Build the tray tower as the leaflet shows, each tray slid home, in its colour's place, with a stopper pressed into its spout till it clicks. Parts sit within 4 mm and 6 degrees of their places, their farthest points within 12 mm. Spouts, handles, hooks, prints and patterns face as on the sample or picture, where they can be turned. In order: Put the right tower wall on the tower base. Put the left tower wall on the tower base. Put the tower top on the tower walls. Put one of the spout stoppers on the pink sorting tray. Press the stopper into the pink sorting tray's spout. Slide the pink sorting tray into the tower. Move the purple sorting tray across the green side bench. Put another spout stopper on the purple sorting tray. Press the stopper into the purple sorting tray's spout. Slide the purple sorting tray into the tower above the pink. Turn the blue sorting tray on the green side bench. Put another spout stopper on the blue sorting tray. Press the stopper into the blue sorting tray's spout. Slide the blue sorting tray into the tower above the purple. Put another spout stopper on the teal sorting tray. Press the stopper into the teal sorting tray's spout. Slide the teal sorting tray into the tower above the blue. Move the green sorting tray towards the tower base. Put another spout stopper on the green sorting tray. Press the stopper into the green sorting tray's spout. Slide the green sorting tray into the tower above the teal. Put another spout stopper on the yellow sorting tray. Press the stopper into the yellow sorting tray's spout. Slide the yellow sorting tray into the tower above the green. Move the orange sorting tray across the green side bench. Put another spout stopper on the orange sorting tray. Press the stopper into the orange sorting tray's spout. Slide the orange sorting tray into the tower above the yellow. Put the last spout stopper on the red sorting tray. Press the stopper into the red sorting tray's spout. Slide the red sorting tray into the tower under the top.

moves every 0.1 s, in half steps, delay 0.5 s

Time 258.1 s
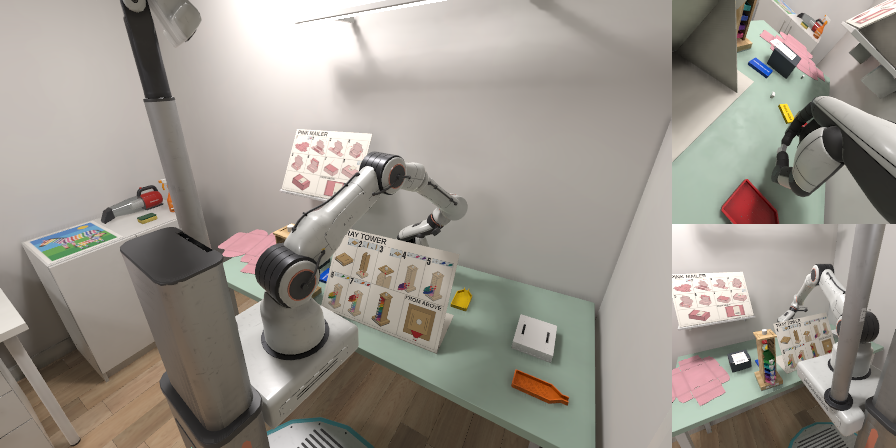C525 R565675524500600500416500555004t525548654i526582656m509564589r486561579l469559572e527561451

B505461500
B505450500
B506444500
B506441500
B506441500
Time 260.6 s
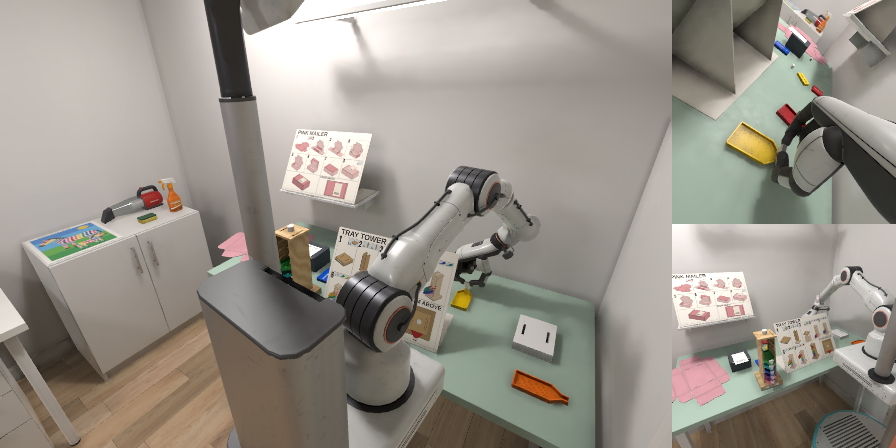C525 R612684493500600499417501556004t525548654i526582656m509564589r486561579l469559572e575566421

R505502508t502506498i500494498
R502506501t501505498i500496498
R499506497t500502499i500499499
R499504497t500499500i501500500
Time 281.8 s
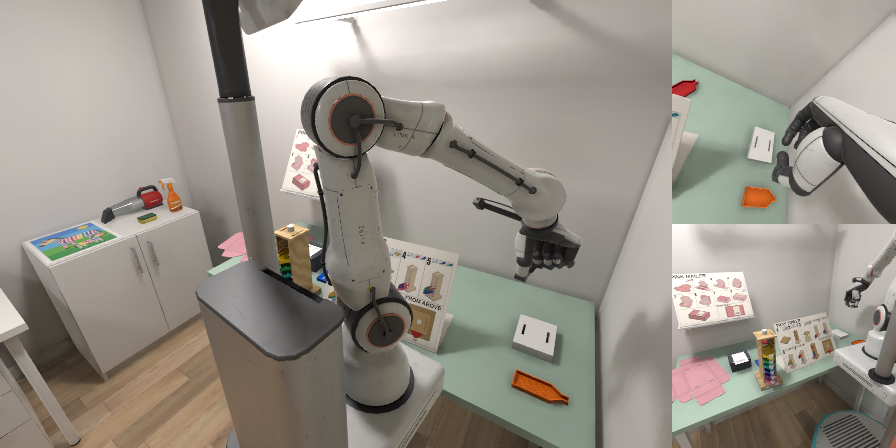C525 R617624415500600500577500564003t524549655i526584657m509562605r486557594l470555585e507514367

R511596464498484499500
R507602469498486499500
R506604475499490497500
R502600482499494497500
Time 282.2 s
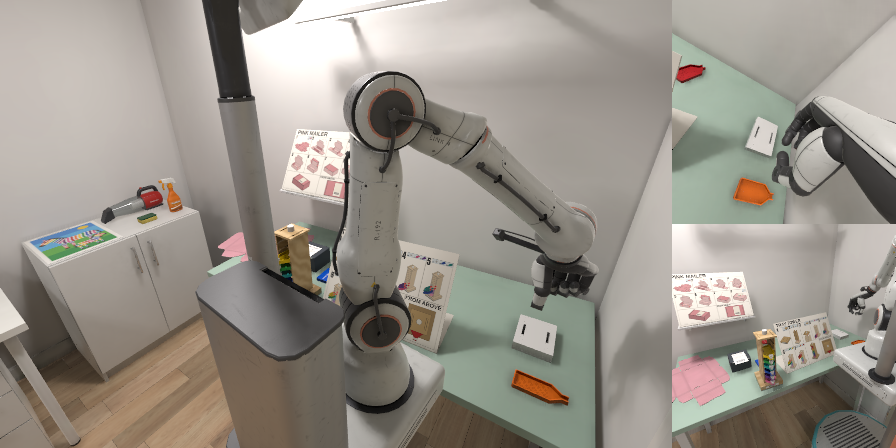C525 R622637407498600501570500571003t524549655i526584657m509562605r486557594l470555585e519514369

R500594488
R499574494
R497552498
R498524499
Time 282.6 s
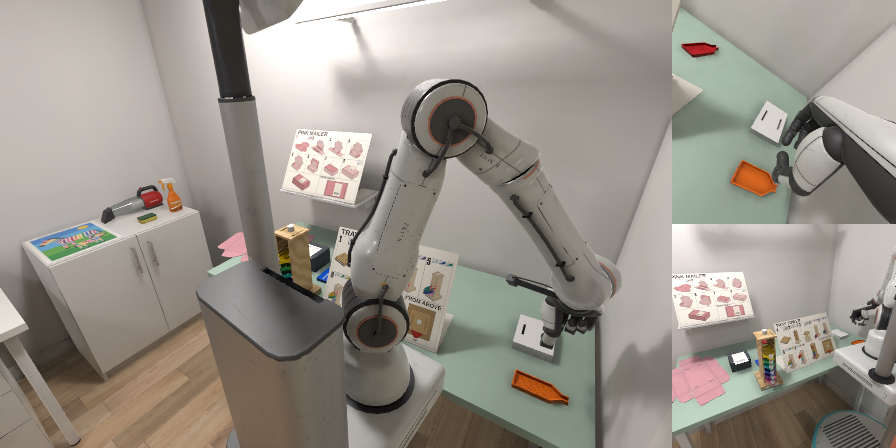C525 R626661398499600501560500580003t524549655i526584657m509562605r486557594l470555585e546520368

hold
R499498502
hold
hold
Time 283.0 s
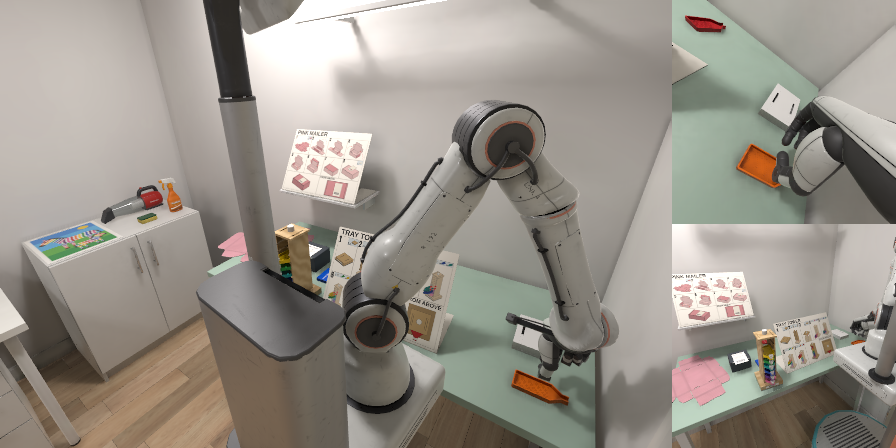C525 R626681395499600501559500581003t524549655i526584657m509562605r486557594l470555585e561527367

hold
hold
R496498500
hold
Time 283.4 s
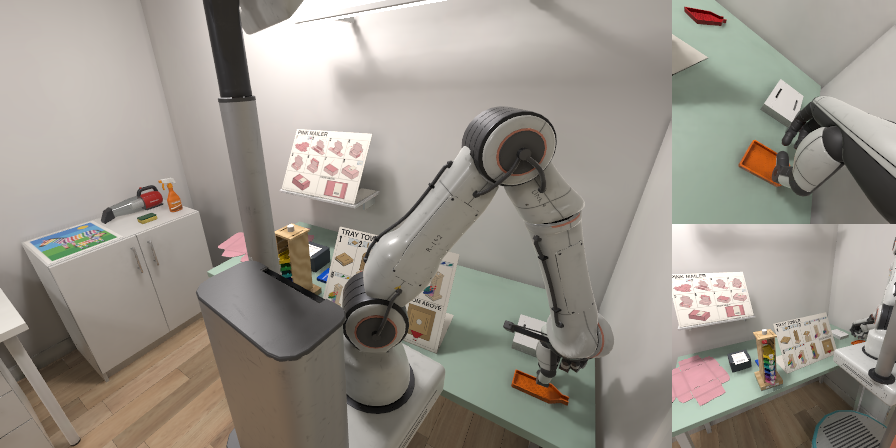C525 R626682396499600500559500581003t524549655i526584657m509562605r486557594l470555585e561528367

hold
hold
hold
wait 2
R499514502500498500500
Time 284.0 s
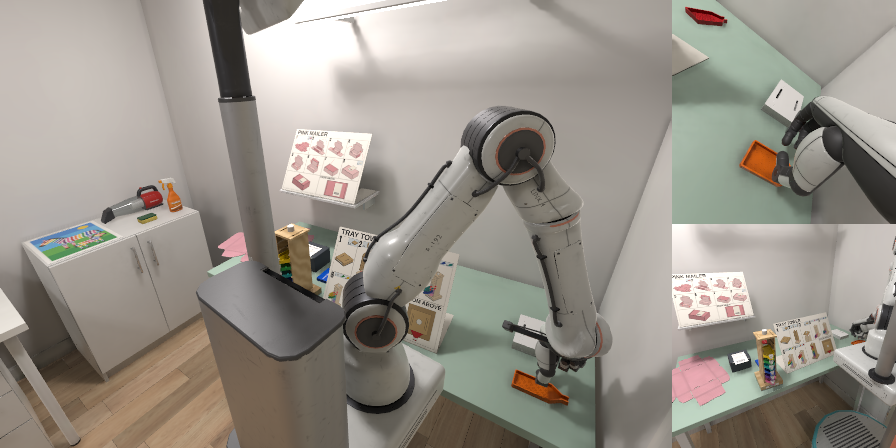C525 R626682395500600500559500581003t524549655i526584657m509562605r486557594l470555585e561528367

R500528504499498497500
R501532503
R500524500
R500520500500500500500
R499518502t500504500i500497500
R499512502t500506500i500495500
R498504499i500495500
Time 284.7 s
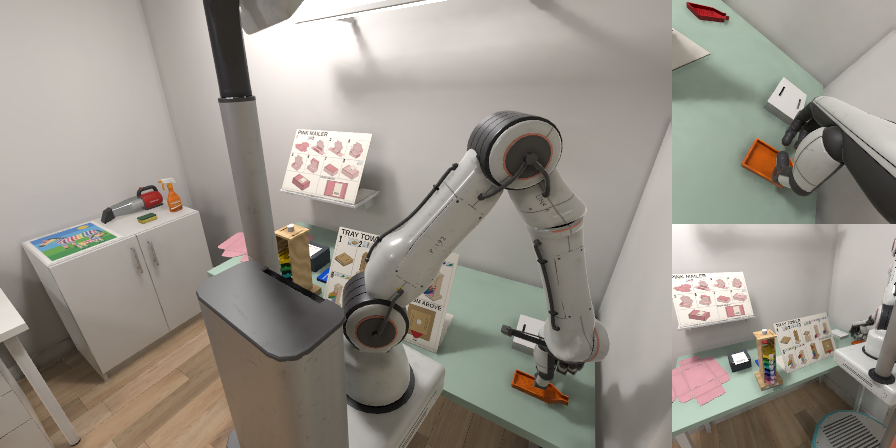C525 R626687396500600500558500581003t524549655i526584657m509562605r486557594l470555585e565530367

R498500499t500504500i500494500
Rt500503500i501494500
Rt500503500
Rt500500499i500498498
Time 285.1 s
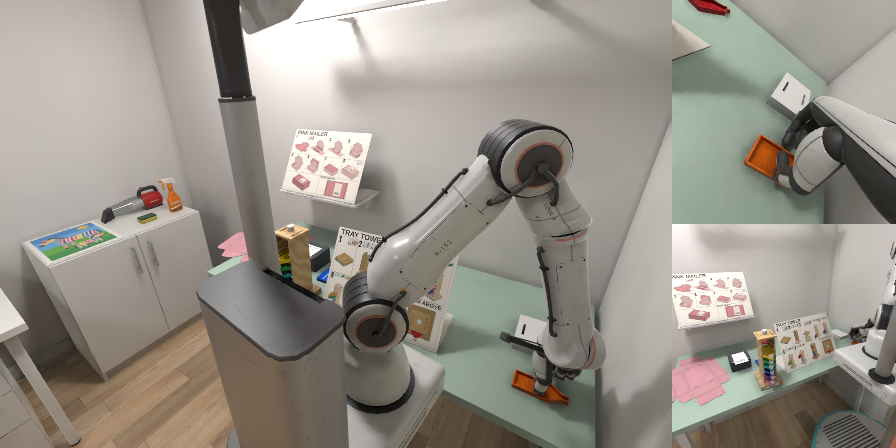C525 R626692396500600500558500581000t524552655i526582657m509562605r486557594l470555585e569533367

R498496499t501503498i501496497m500500498r500500498l501500498
R498482499t501506496i501493495m500499495r500500496l501500496
R499464502500498500500t501507496i501493496r500500496
R495446511500490500500t501508496i501493496m500500495r500500496l501501496
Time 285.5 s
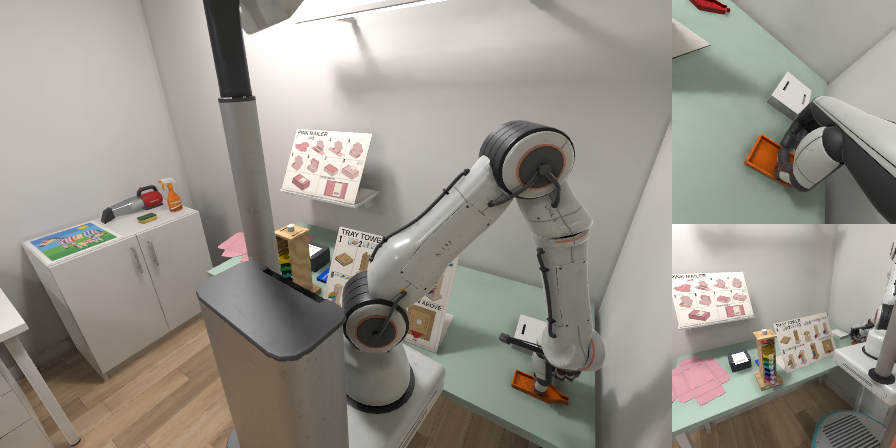C525 R626692396500600500558500581000t524556655i526576658m509562605r486557594l470555585e569533367

R494438525500480500500t501507497m500500495r500500496l501501496
R490446550500474500500m500500496r500501496
R487460574499468502500m500500496r500501496l500501497
R483474591499466502500m500500496r500501496l500501497
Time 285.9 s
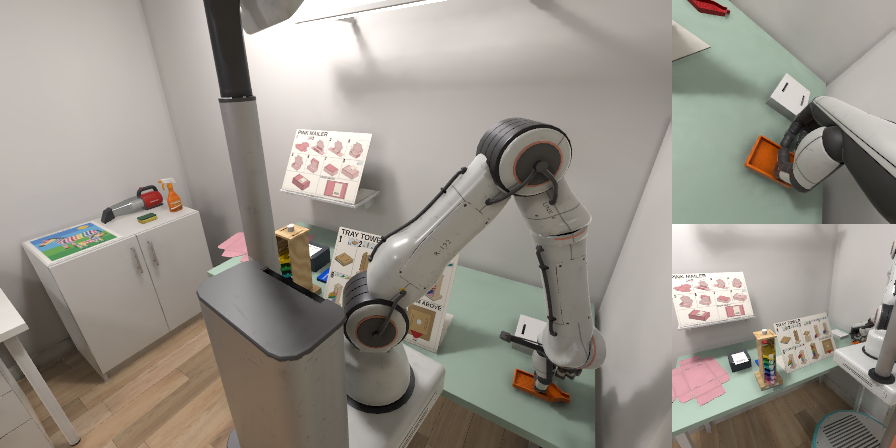C525 R626688396500600500558500582000t524556654i526575656m509562601r486557590l470556581e566531367

R484484596502466501500m500500496r499501496l500501497
R483492598502464501500m500501496l500501497
R483496598502464501500r499502498
R482498600503464502500i501493497m499502498l500501498
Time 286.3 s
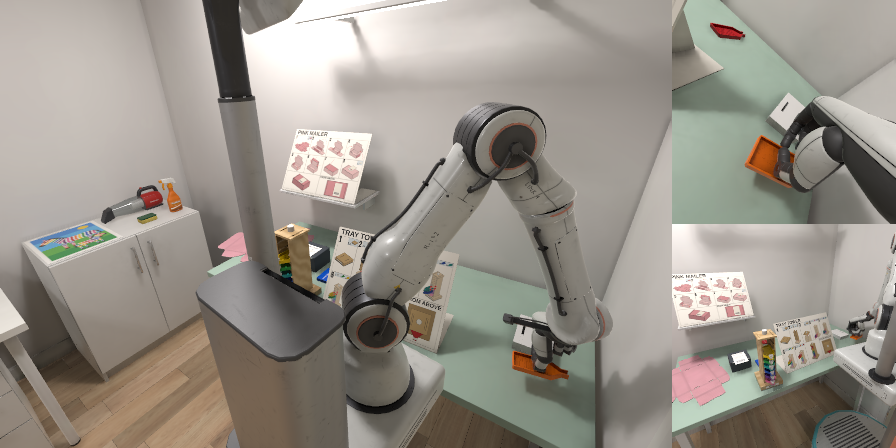C525 R624676407501600499541500591000t524556654i526575656m510562595r486557585l470557577e558526371

R483500598503466502500
R482504600502466501500r500502499
R483506598503466499500
R483508595504466500500
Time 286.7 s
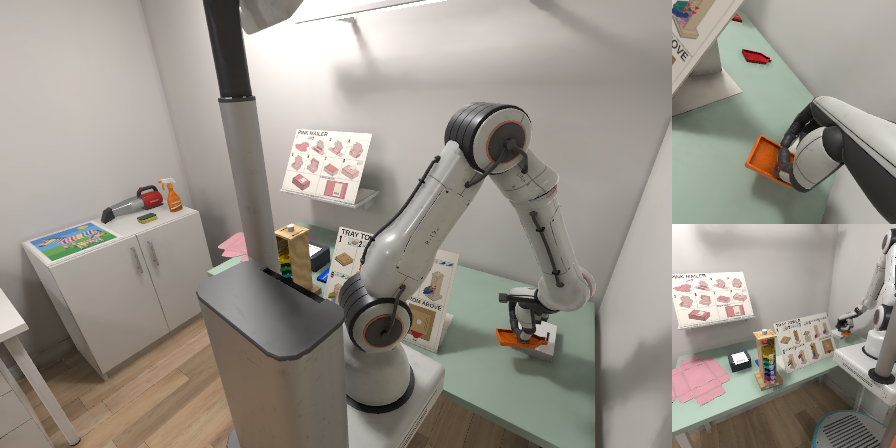C525 R621674425501600499519501598000t524556654i526575656m510563590r486558581l469558573e559527377

R483514595504466500500
R485524585502468501500
R487532570502472501500
R491534544504478500500
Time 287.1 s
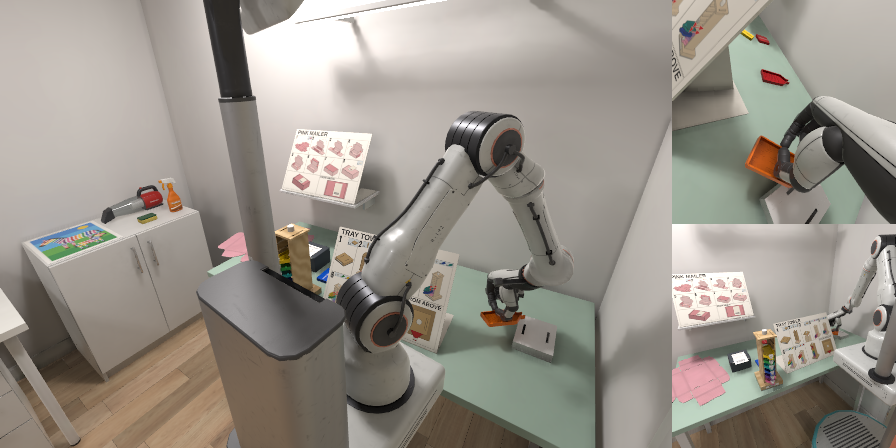C525 R617675447500600498492502600000t524556654i526575657m509564589r486560580l469559572e562531388

R496530521504486500500
R499518506503494499500
hold
R499498497
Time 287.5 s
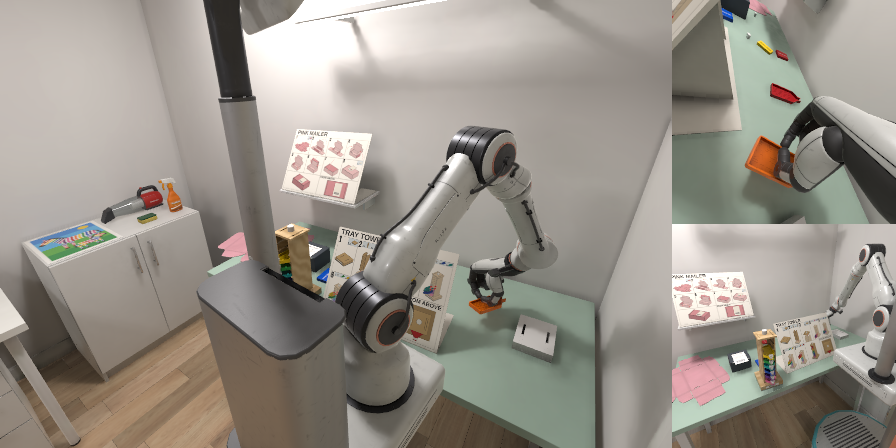C525 R614680469500600498465502594000t524556654i526575657m509564589r486561580l469559572e569542402

hold
hold
hold
R500514500500504500500
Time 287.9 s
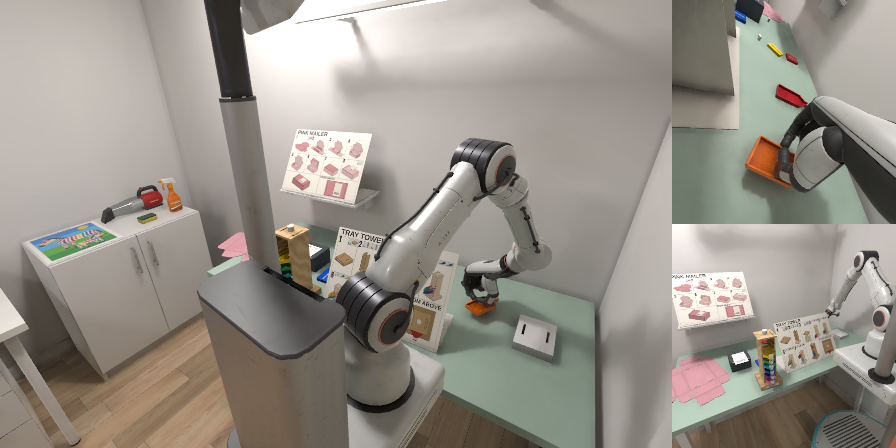C525 R613685472500600500458501591000t524556654i526575657m509564589r486561580l469559572e571546405

R502528501500508500500
R502530501500508500500
R502520501t501505497i501495497
R498512499501502498500t500502499i500498499
R498504499t500499500i500501500
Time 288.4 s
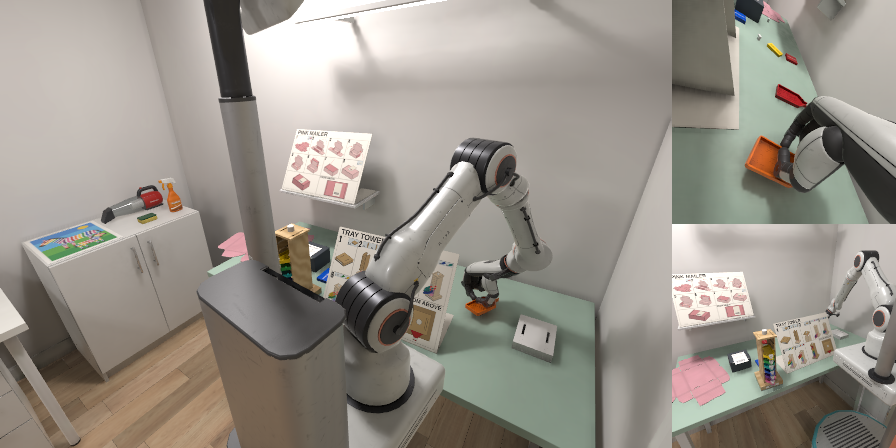C525 R613685472500600500459500591000t524556654i526575657m509564589r486561580l469559572e572547405

Rt500499500
Rt500498500i500502500
Rt500498500i499502500
Rt500494500i499507500m500499502r500499502l500499502
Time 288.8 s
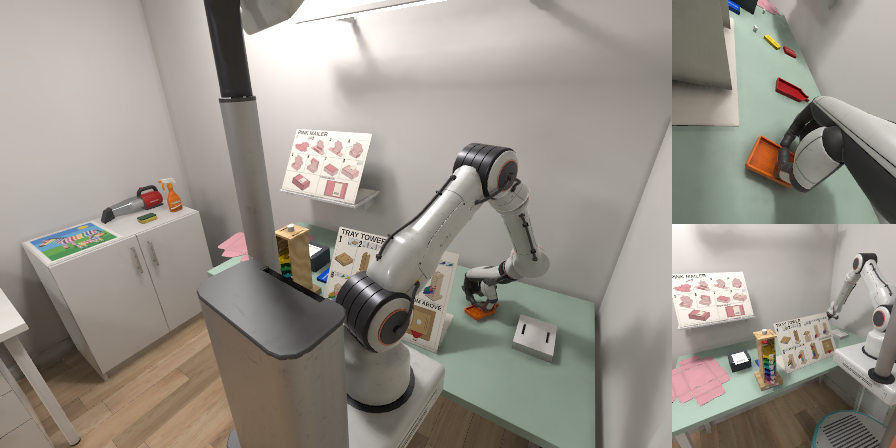C525 R614691472500600499463500593000t524556654i526575657m509564589r486561580l469559572e573549406

Ri499507500m500500503r500498506
Rt500497501m500498509r500498505l500499506
Rm500500508r500498509l502496506
R499498497m500500504l501498507
Rm500500503r500499506l501499506
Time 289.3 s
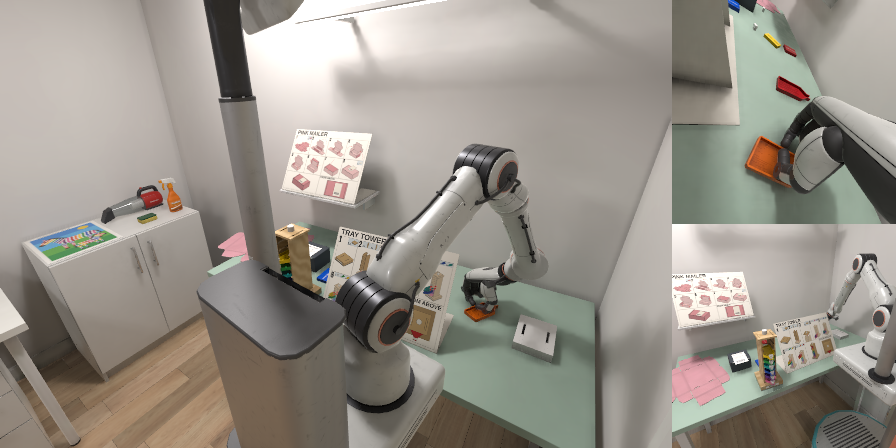C525 R614692472501600500464500593000t524553654i526578657m509564589r486561580l469559572e573549406

Rm500500503
Rt500500499m500500503r500500502l501500502
Rm500500503
R498490499t501494499i500505499m500500503l500500501
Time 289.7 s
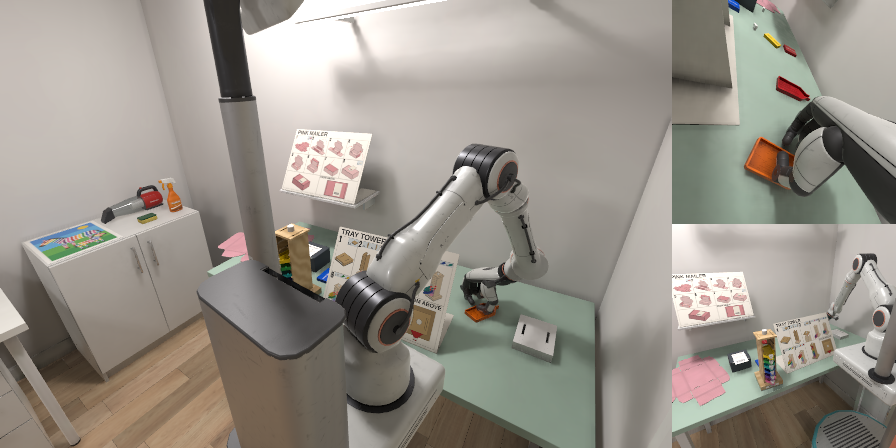C525 R614692472501600500464500593004t524549655i525585657m509563598r486558589l469555579e573549406

R498472499t500490500i499507499m500500503
R496450502500494500500t500493501m500500503
R491432506500484500500
R478422519499474502500
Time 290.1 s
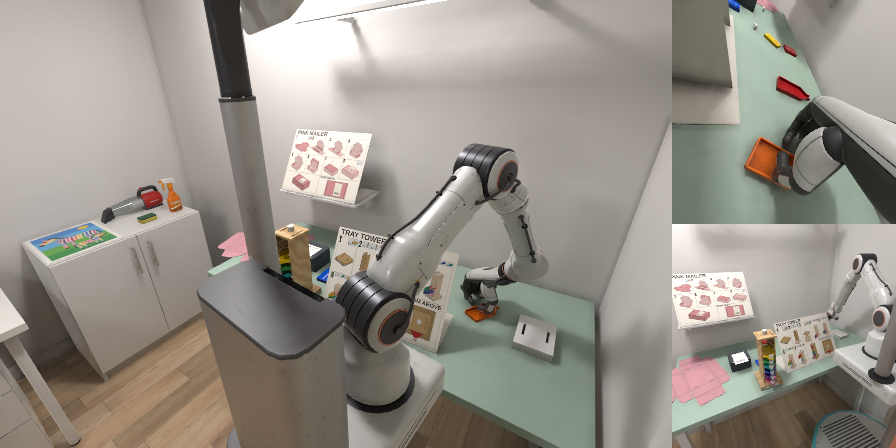C525 R614692472501600500464500593003t524549654i525585657m509562600r486557593l470555584e573549406

R462420535499468502500m500500501
R447428547499466502500
R437440555499466502500
R430450560499466502500
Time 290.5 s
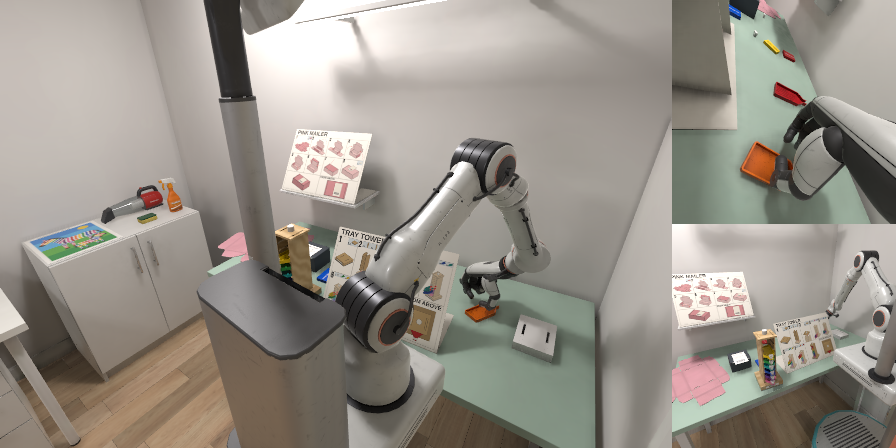C525 R613682473501600500458500591015t524540655i524592656m509562605r486557594l469555585e570544405

R423458563498468503500
R423466563498472503500
R421474562499476502500
R417480561501478503500
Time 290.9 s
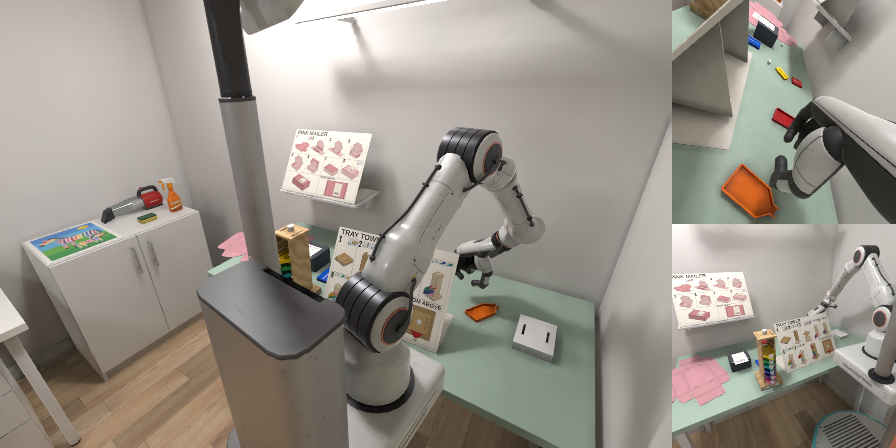C525 R603667482501600500437500578015t524540655i524592656m509562605r486557594l469555585e563540408

R415484560501480503500
R417490557502484501500
R415496557502486501500
R416504556502486501500
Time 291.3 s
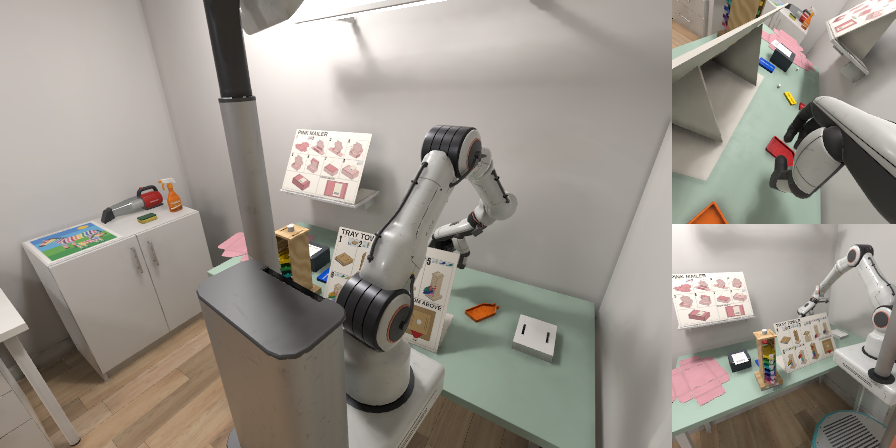C525 R586659496501600499422501562015t524540655i524592656m509562606r486557594l469555585e556540415

R415514553502488501500
R414522550502488501500
R415528546502488501500
R416536544503490502500
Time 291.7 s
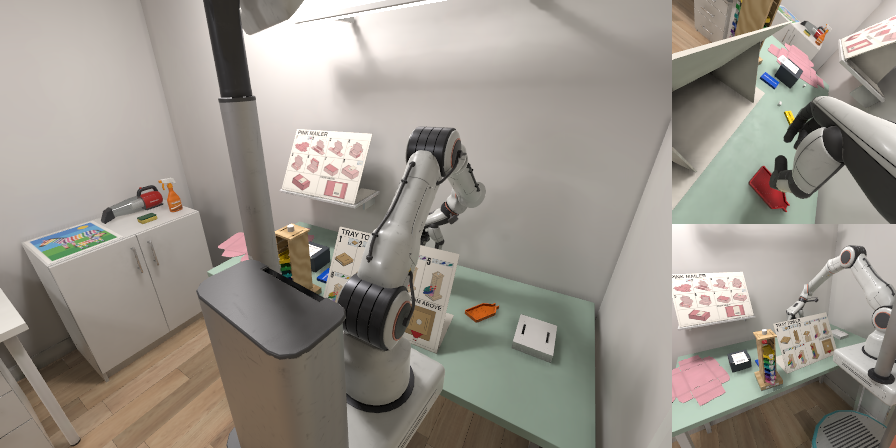C525 R570657508501600499415501552015t524540655i524592656m509562606r486557594l469555585e551541421

R418544541504490500500
R423548537503490499500
R421552536503490502500
R425552533503490502500
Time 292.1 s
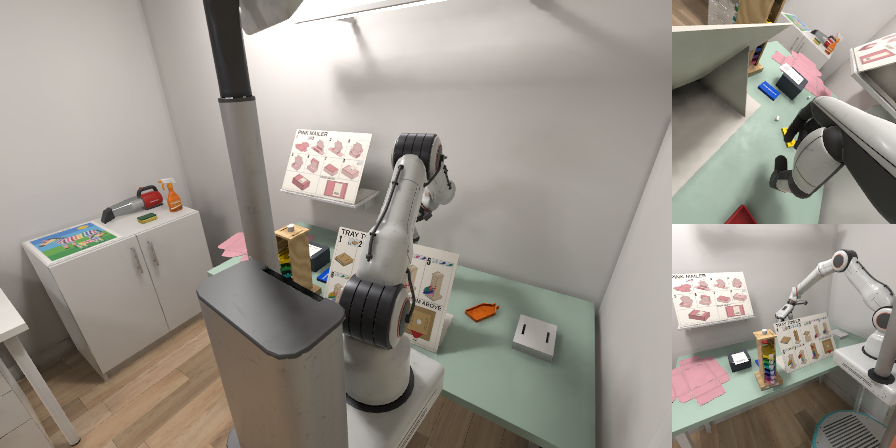C525 R548662522501600498409501542015t524540655i524592656m509562606r486557594l469555585e542547431

R430548529503490499500
R442538525504492500500
R459526517503494502500
R478514510
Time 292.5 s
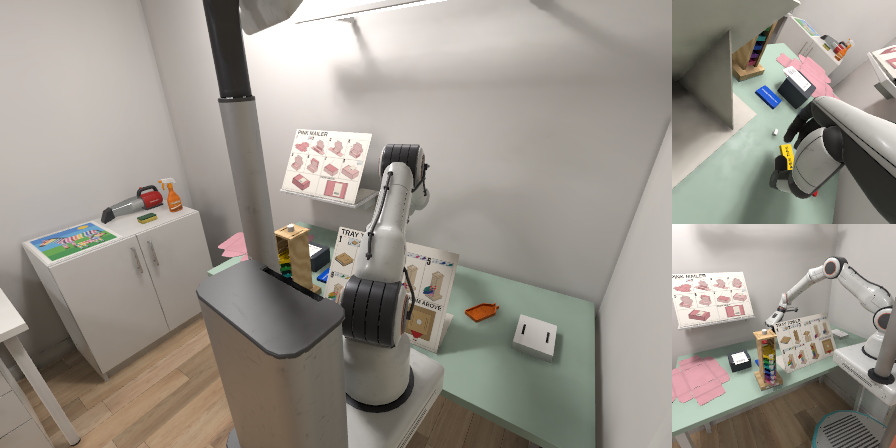C525 R532671530501600499406501535015t524540655i524593656m509562606r486557594l469555585e538553438

hold
hold
R502498497
hold
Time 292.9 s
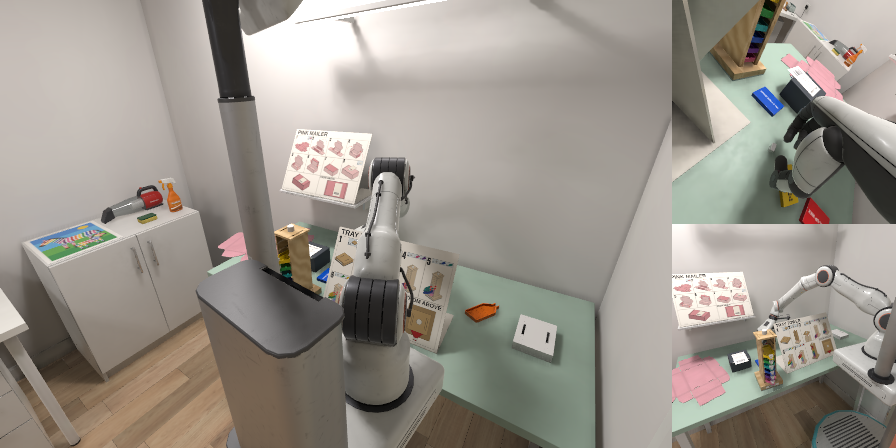C525 R518681536501600499404501529015t524540655i524593656m509562606r486557594l469555585e531562445

hold
hold
R502496497
hold
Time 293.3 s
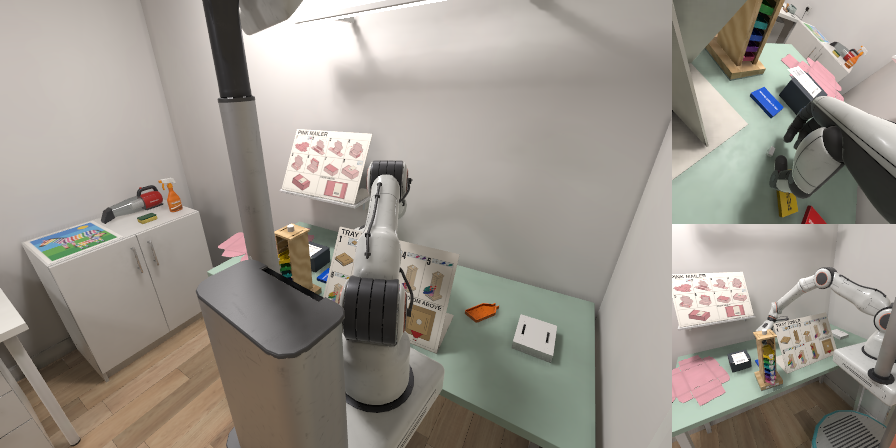C525 R516683537500600500404500528015t524540655i524593656m509562606r486557594l469555585e530565447

hold
hold
hold
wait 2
R498510492
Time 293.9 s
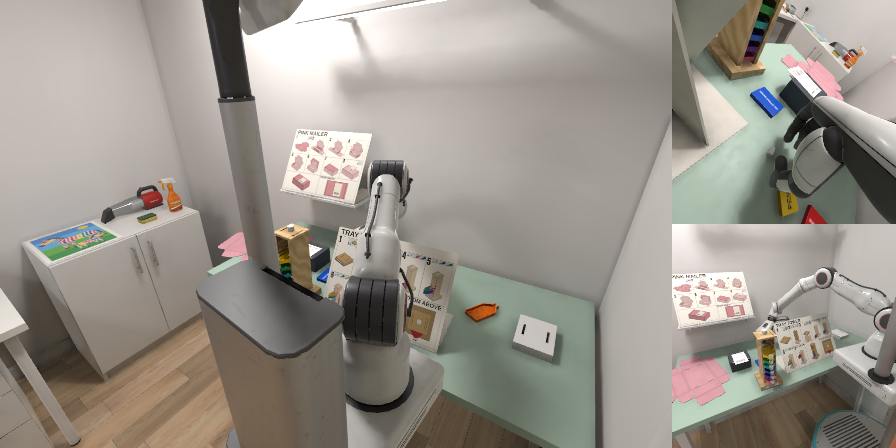C525 R516683537500600500404500528015t524540655i524593656m509562606r486557594l469555585e531564446

R497524486t500502499i500498500
R497528486t500503499m500500499r500500499l501500499
R499522490500502500500t500502500m499500500r500500501l501500500
R499518490t500501499i500498499r500500499
R500514493t500501500i500498500m500500501r500500501
R500506496t500503500i500496500
R499502497t500503501i500496501
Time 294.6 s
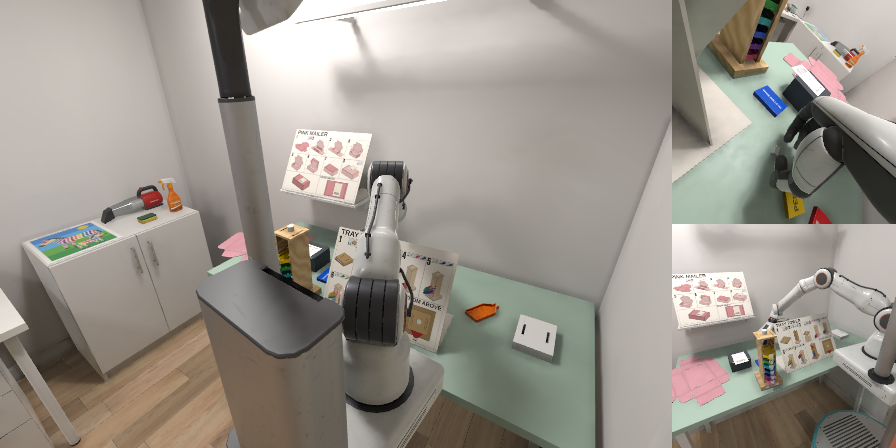C525 R515686536500600500404500528014t524541655i524592656m509562605r486557594l470555585e531565447

Rt500504500i501495500
Rt500503500i501495500
Rt500503500i501495500
Rt500499500i500498500
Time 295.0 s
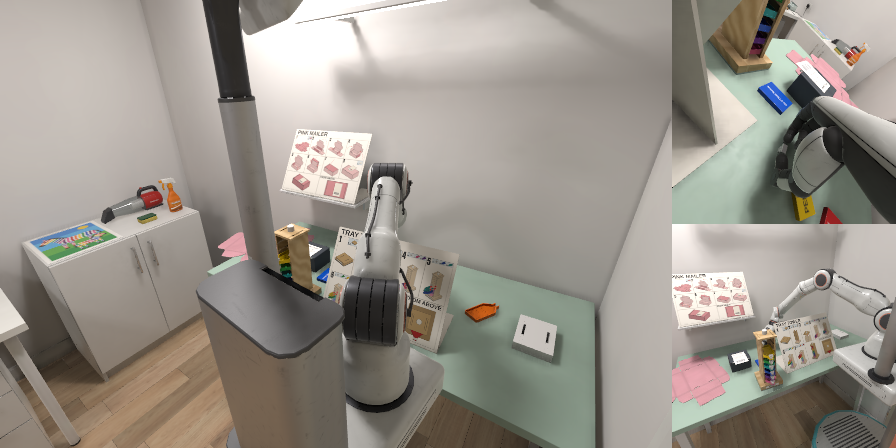C525 R515690534500600499404500529011t524543654i525590656m509561605r486557594l470555585e531566447

R501494498t500500499i500498499m500500499r500500499l500500499
R503478499t500503498i500496497m500500496r500500496l500500497
R506460501t501506497i501494496m500499495r500500496l501500496
R521452504502506501500m500500495r500500496l501501496
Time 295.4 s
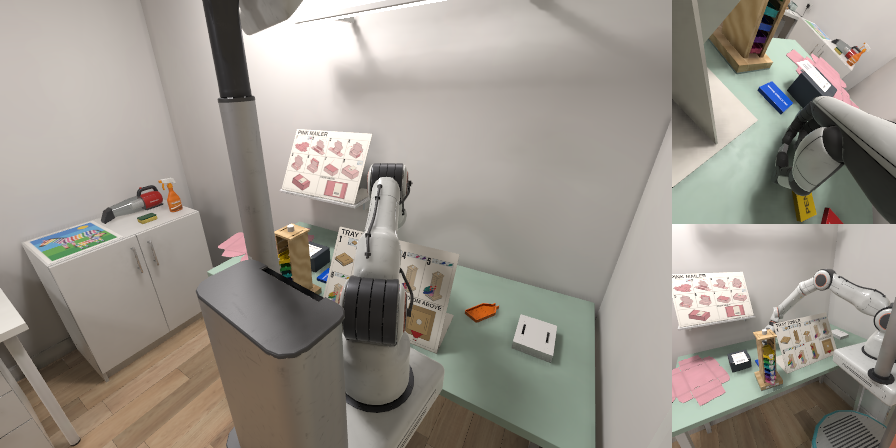C525 R515691534500600500404500529004t524547655i526584657m509562606r486557594l470555585e531567448

R541458502500512500500t501507498i501494498m500500495r500500496l501501496
R567462490500516500500m500500496r500500496l501501496
R585470473500518500500m500500496r500501496l500501497
R597472466500518500500m500500496r500501496l500501497
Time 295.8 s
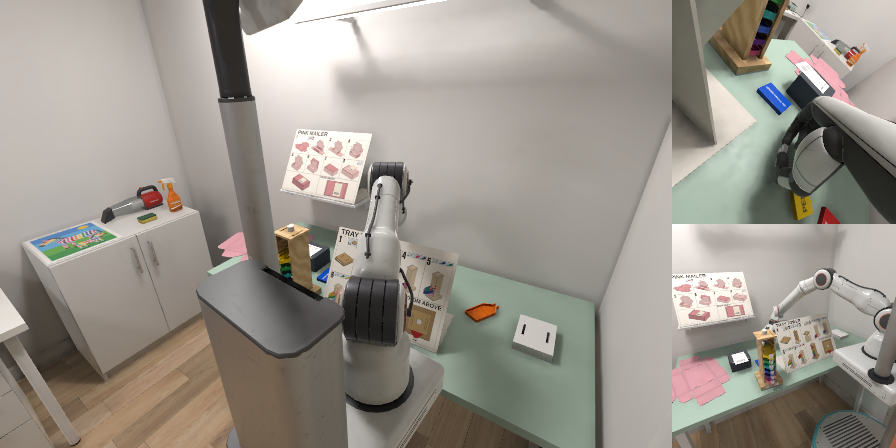C525 R516686535500600500404500529003t524547654i526583656m509561602r486557591l470555582e531564446

R598476464500518500500m500500496r499501496l500501497
R598480464498518499500m500500496r499501496l500501497
R597484462498518499500
R597486462498516499500m500502498r500502498l500501498
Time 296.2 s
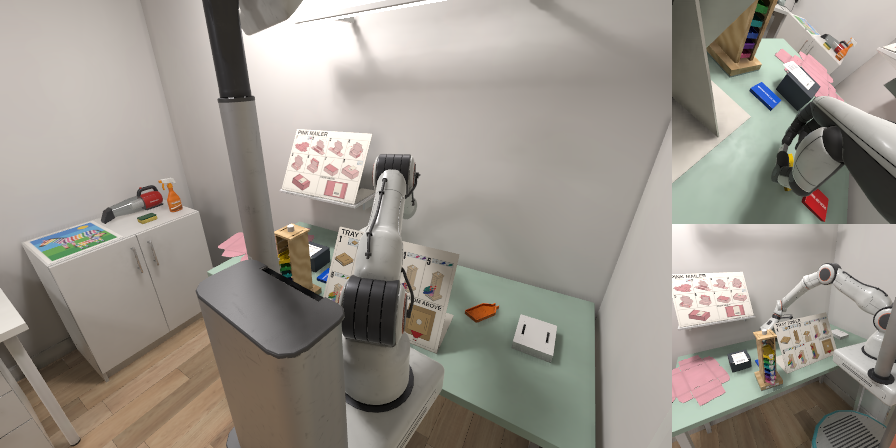C525 R527679534500600500407500538002t525548654i526583656m509561597r486557586l471557577e534560443

R598488460498516499500
R596488459498516499500
R596490456500516500500m500501499r499502499
R595492453500514500500
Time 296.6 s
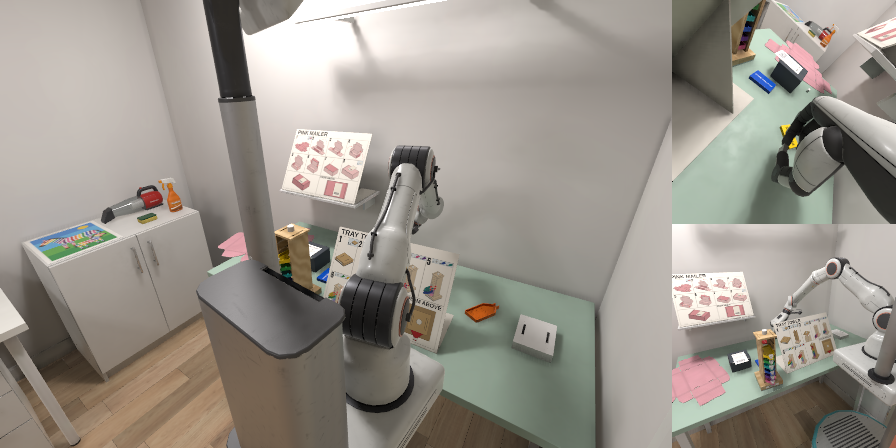C525 R551674526500600500415500552002t525548654i526583656m509562591r486558581l469558573e545553435

R593494450498514499500
R591496446499516497500
R588498442499516497500
R584502437498518499500
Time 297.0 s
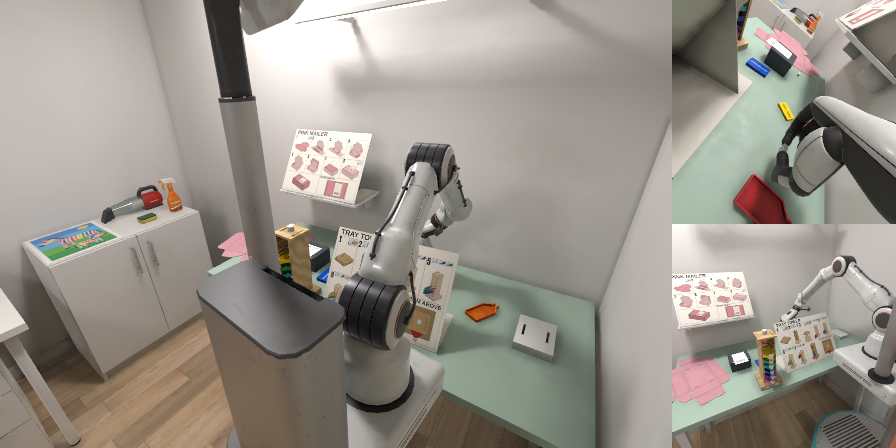C525 R573672517499600500422499563003t525548654i526583656m509564590r486560580l469559572e554551428

R580504432498518499500
R574506426498518499500
R569510423498520499500
R564514417501522498500
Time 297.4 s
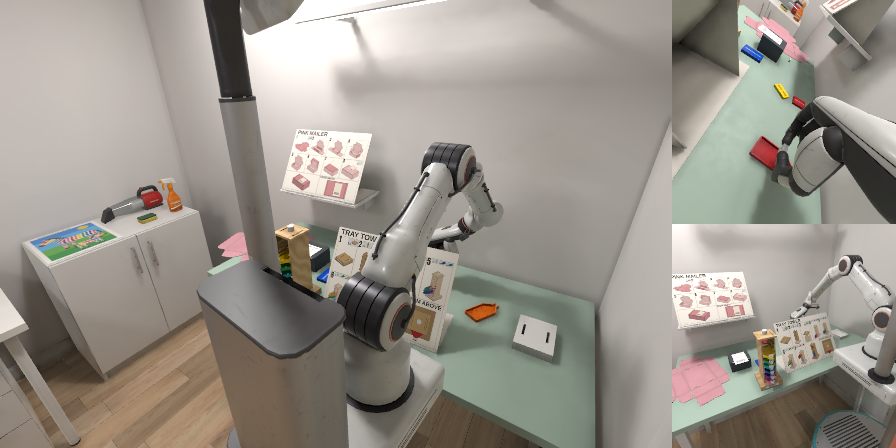C525 R593671505500600501430499571003t525548654i526583656m509564589r485561579l469559572e562551421

R560518415501522498500
R552522421498520499500
R543528430498518499500
R534528450498514499500
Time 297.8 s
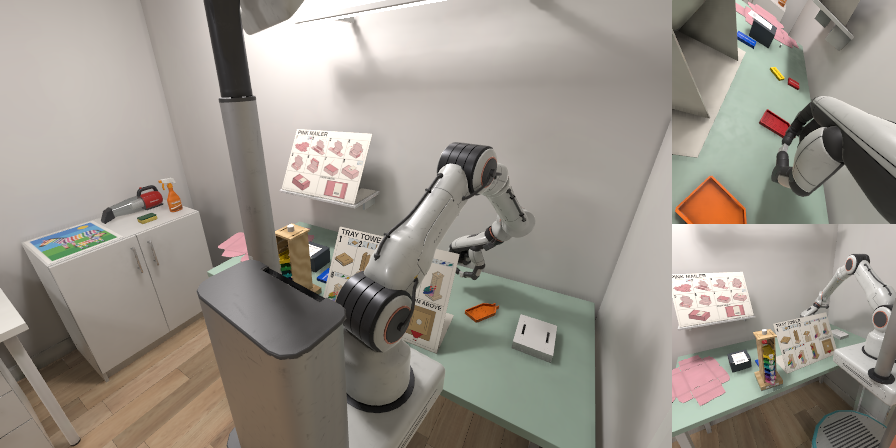C525 R610673490499600500441500581003t525548654i526583656m509564589r485561579l469559572e569549413

R524524473498508499500
R513514491498504499500
hold
R498498499499500497500
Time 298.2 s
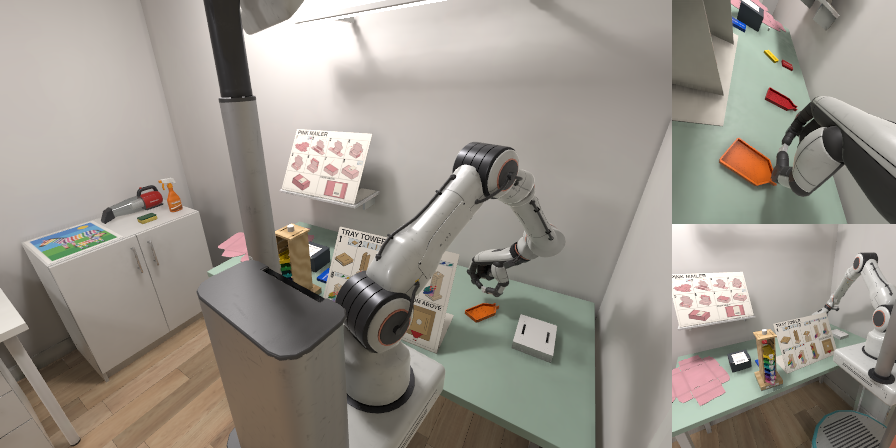C525 R623678473499600501455499589003t525548654i526583656m509564589r485561579l469559572e574548404

hold
hold
hold
hold
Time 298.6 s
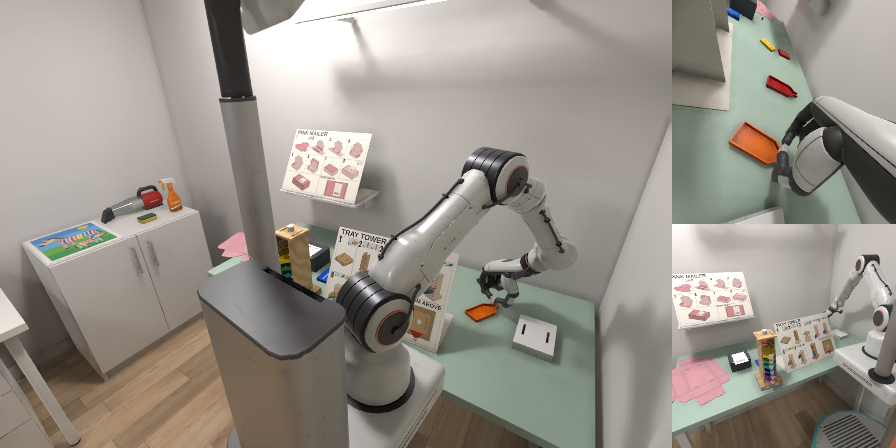C525 R626682469499600500459499591003t525548654i526583656m509564589r485561579l469559572e577551403

R497498501
R496498502
hold
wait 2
R502514501500502500500
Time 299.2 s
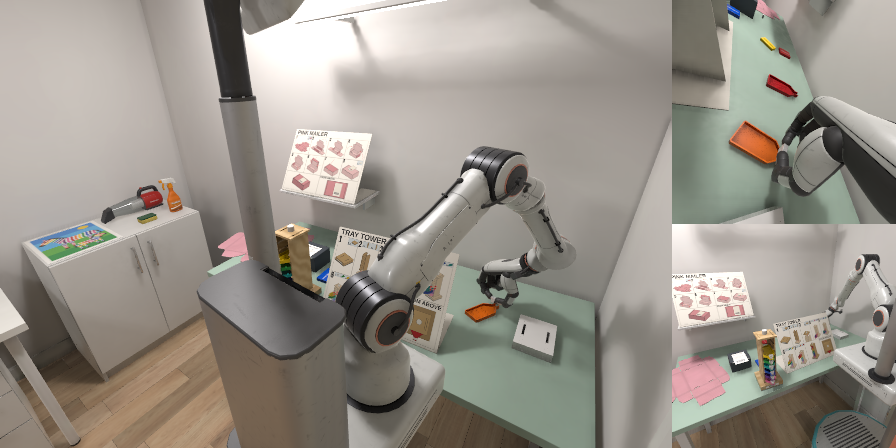C525 R626682469500600500459500591003t525548654i526583656m509564589r485561579l469559572e576550403

R505530503500504500500
R510530506500504500500
R515518507
R516506508
R517502506
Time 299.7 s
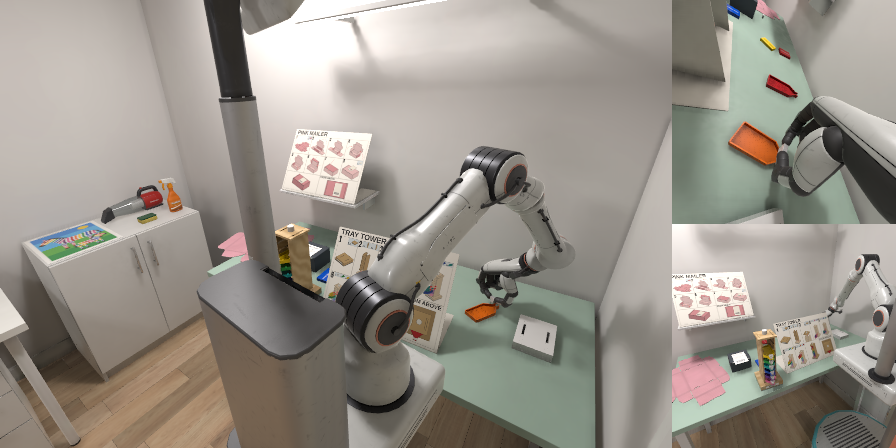C525 R626682469500600500459500591003t525548654i526583656m509564589r485561579l469559572e577551403

R510502504
R502506501t500504499i501495498
R500504500t500501499i500498499
R498504499t500499500i500501500
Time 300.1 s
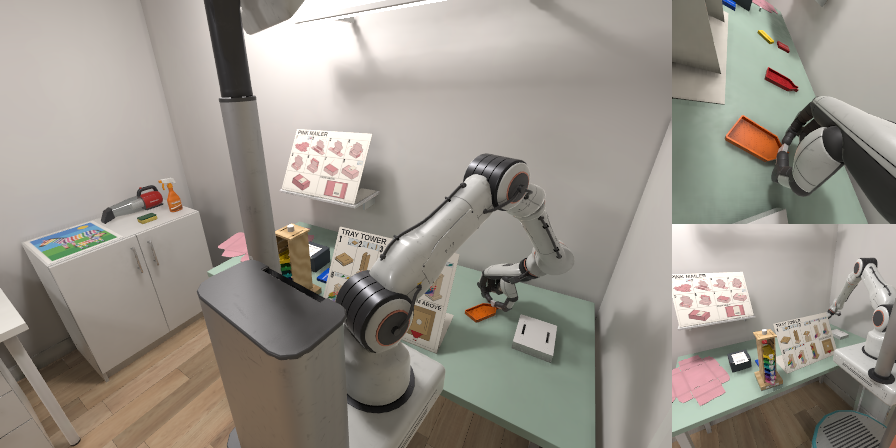C525 R628688471500600500461500592003t525548654i526583656m509564589r485561579l469559572e579555405

Rt500499500
Rt500499500i500502500
Rt500498500i499502500
Rt500497500i499503500
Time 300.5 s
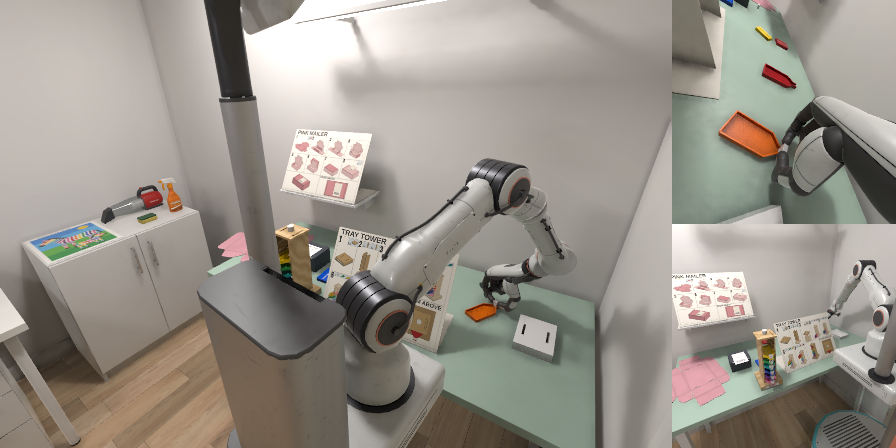C525 R631689472500600500461500592004t524548654i526583656m509564589r485561579l469559572e580557405

Ri500504500m500499502r500499501l500499501
Rt500499500m500499507r501496504l501498505
R499496497m500499508r501497509l500498505
R499482497m500500509r500500507l500498508
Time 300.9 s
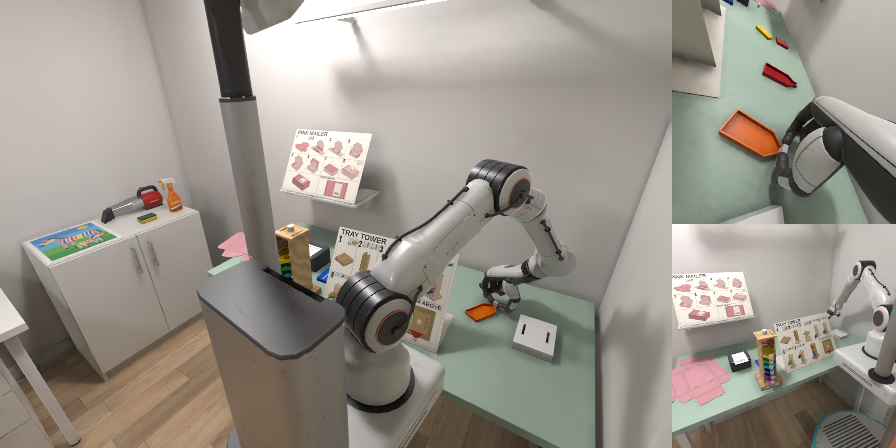C525 R631690472500600500461500592007t524546654i525585657m509564589r485561579l469559572e580558405

R499470497500498500500t500504501i500497500m500499510r500500509l501498508
R499474497t500505501i500495500
R500488496500496500500i500495500r500499504l501500503
Rt500503500i500495500
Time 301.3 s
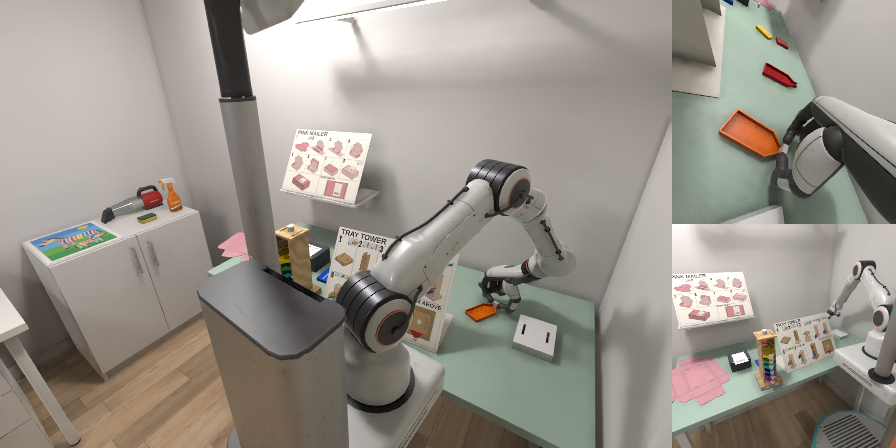C525 R631690472500600500461500592011t524544654i525589657m509563594r486558583l469557575e580557405

Rt500503500i501495500
R498502499t500503500i501495500
Rt500504500i501495500
R498502499t500504500i500495500
